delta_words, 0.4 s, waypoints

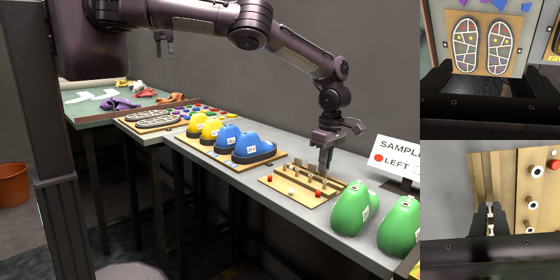R 343 378 775, 0 100 0, -81 0 -59, 9. L -219 101 1426, 0 100 0, 59 0 -81, 110. Base. Camera 430, 0 35 94, 100 0 0

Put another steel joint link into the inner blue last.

R left 12 up 52 away 10 ccw 4 close 9 L right 0 tipaway 0 B500500500
